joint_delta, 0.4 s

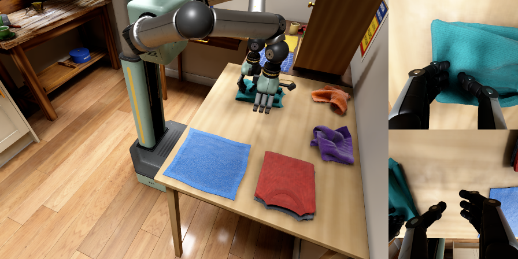R joints 120 28 -121 90 -75 27 -127, 580 -197 909, -1 0 -100, 9 -100 0, 26, tips 0 -23 145, 23 20 147, 0 21 147, -23 21 147. L joints 110 13 -111 103 -70 14 2, 482 22 830, 0 0 -100, 100 4 0, 16, tips 0 18 145, 23 -15 146, 0 -16 146, -23 -14 146. Torso joints 605. Base. Camera 616 -996 1508, -27 66 -70, 92 39 1

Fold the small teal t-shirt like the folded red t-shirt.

Rt500499500i500500500m500501500r500500500 L496510517563497483546499t500499500i500500500m500500500r500500500
